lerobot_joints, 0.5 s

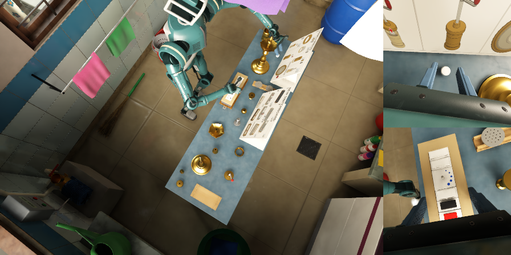R joints 41 28 -69 90 -112 59 -40, 422 -10 817, 0 53 -85, 100 -1 0, 89. L joints 65 53 -101 56 -74 24 -17, 591 451 812, 53 -10 -84, -19 -98 0, 42. Torso joints 468. Base. Camera 633 -854 2437, -20 24 -95, 87 49 -6
{"right_j1.pos": 41.3, "right_j2.pos": 27.7, "right_j3.pos": -68.8, "right_j4.pos": 89.7, "right_j5.pos": -111.7, "right_j6.pos": 59.3, "right_j7.pos": -40.3, "right_grip.pos": 81, "left_j1.pos": 65.1, "left_j2.pos": 53.2, "left_j3.pos": -101.1, "left_j4.pos": 56.0, "left_j5.pos": -74.1, "left_j6.pos": 24.1, "left_j7.pos": -17.0, "left_grip.pos": 38, "t1.pos": 467.7, "forward.pos": 0.0, "left.pos": 0.0, "turn_left.pos": 0.0}

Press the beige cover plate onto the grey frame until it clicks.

{"right_j1.pos": 41.5, "right_j2.pos": 27.6, "right_j3.pos": -68.9, "right_j4.pos": 89.7, "right_j5.pos": -111.9, "right_j6.pos": 59.6, "right_j7.pos": -39.9, "right_grip.pos": 74, "left_j1.pos": 59.4, "left_j2.pos": 48.5, "left_j3.pos": -96.7, "left_j4.pos": 48.1, "left_j5.pos": -69.0, "left_j6.pos": 23.3, "left_j7.pos": -24.8, "left_grip.pos": 38, "t1.pos": 468.1, "forward.pos": 0.0, "left.pos": -0.2, "turn_left.pos": 0.0}
